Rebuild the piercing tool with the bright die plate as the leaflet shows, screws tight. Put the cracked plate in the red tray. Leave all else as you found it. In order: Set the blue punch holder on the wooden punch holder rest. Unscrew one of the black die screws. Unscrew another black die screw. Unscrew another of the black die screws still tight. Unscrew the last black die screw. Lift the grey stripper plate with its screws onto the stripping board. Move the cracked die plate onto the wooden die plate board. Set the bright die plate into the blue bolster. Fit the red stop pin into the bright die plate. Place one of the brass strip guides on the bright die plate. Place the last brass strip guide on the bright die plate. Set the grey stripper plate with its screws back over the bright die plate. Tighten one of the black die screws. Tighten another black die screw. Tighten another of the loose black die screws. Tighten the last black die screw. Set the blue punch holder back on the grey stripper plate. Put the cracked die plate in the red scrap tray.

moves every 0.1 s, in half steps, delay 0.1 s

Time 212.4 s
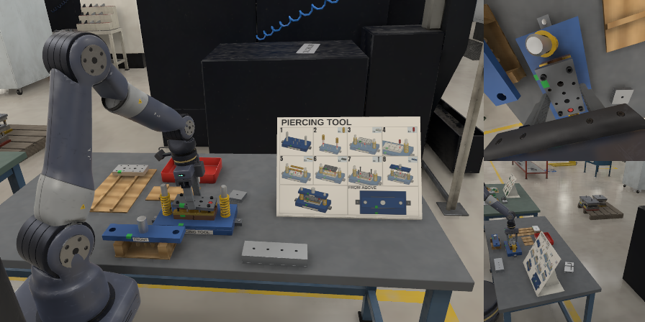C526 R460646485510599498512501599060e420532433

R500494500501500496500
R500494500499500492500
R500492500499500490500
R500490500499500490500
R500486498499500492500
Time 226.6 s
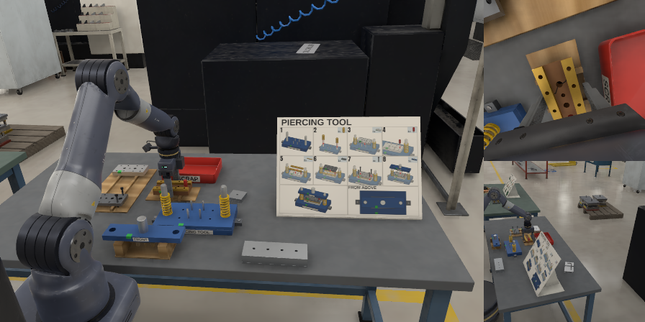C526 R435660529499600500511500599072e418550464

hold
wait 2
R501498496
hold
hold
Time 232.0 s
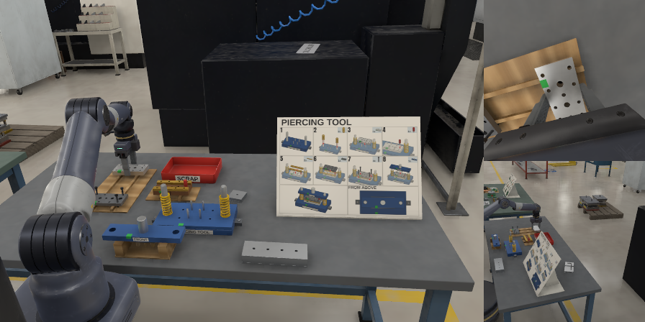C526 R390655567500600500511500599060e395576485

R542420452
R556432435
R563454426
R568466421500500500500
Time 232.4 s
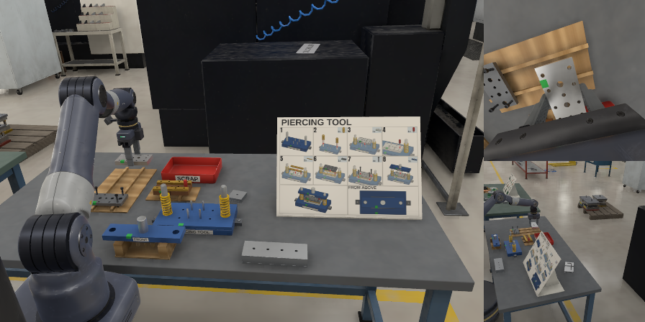C526 R401643554500600500511500599060e401558474

R568466421
R568464421
R568466421
R568466421
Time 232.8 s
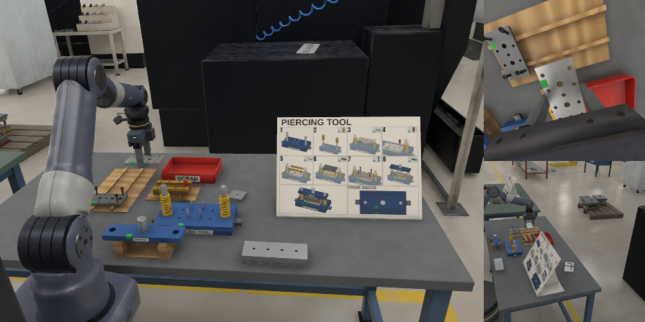C526 R413638539500600501511499599060e406548463

R568466421
R568466421
R568466423
R568466423
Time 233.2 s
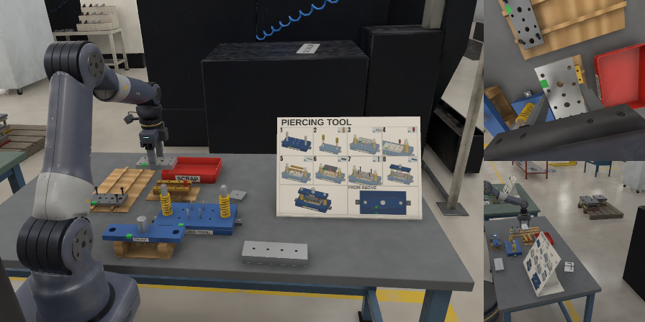C526 R430631520500600501511499599060e412536446

R568466421
R566466423
R568468423
R568474421
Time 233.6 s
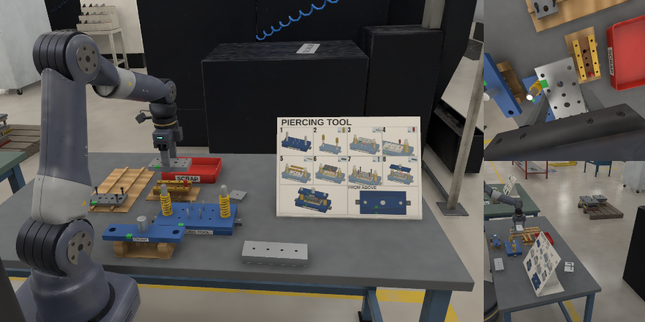C526 R442626505500600501511499599060e414532436

R568486421
R563514426
R556544437500502500500
R536572459
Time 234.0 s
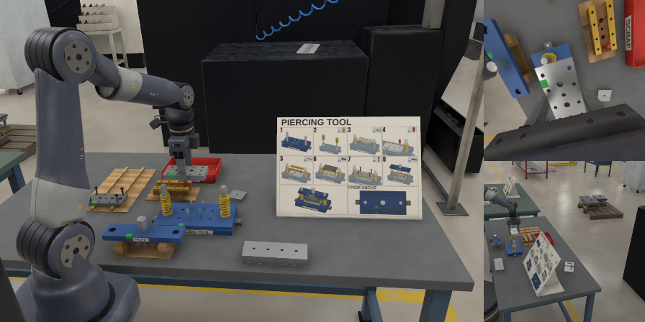C526 R457629487499600501512499599060e417529426

R519582479
R507572491
R500550498
R498522500
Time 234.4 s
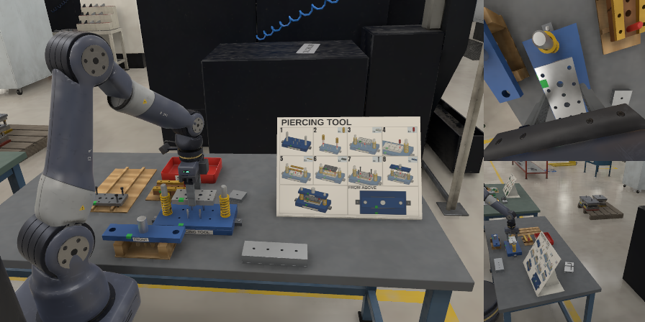C526 R460645485500600501512499599060e423532433

hold
R500494498
hold
hold
hold
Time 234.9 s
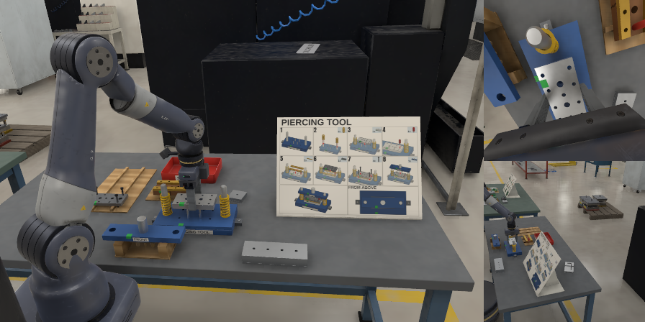C526 R460646485500600501512500599060e423533433

R498494500
hold
R498494500
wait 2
R500500498500498500500
R500506498
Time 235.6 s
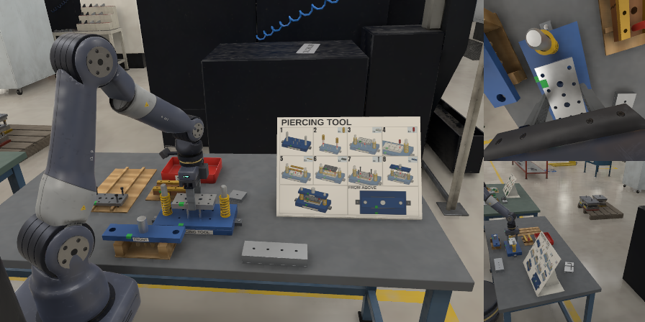C526 R460647485500600501511500599060e423533433

R498506498
R498504498
hold
hold
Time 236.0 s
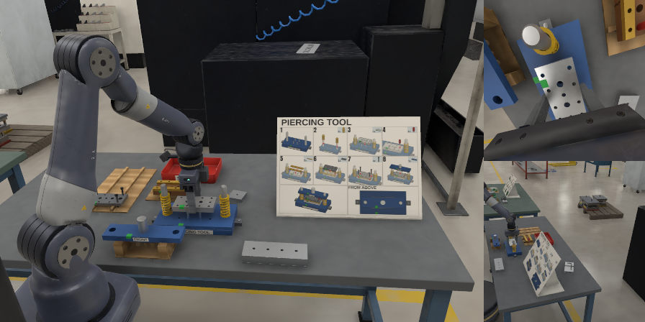C526 R460649485500600500511500599060e424533434

hold
R500512500
R500528500
R498528498
R498522498500500500512
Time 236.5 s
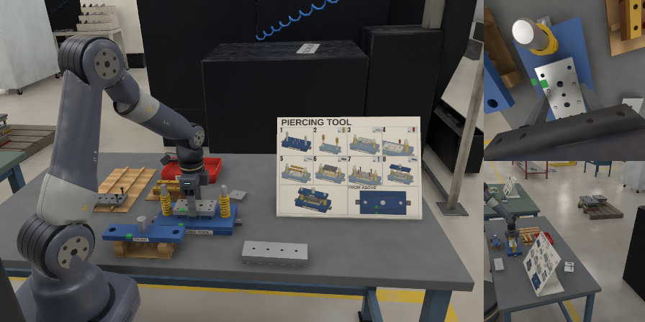C526 R460654485500600500511500599060e426535437

R498512498
hold
hold
hold
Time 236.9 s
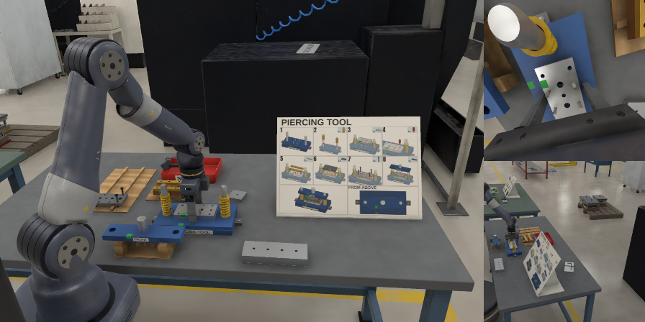C526 R460656485500600500511500599072e426536438

hold
R500482498
R500460500
R496442512
R490438525
R484452552
